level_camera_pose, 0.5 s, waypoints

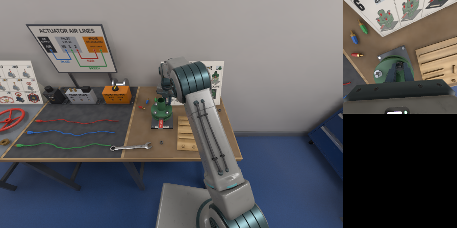R -24 610 632, -1 100 0, 96 1 -29, 19. Base. Camera 740, 0 75 66, 100 0 0
R494652408499600500596501471019 B500500500

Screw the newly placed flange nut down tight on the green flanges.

R494653408499600499537500407000
